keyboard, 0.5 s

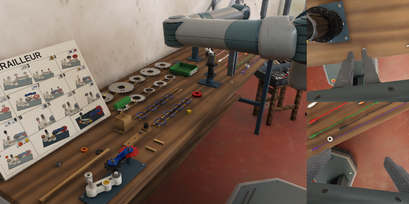R 607 315 1491, 0 100 0, 93 0 37, 128. L 351 487 1222, -1 100 -1, 56 1 83, 18. Base. Camera 1323, 0 46 89, 100 0 0

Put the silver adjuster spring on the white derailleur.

L> d3 f11 w6
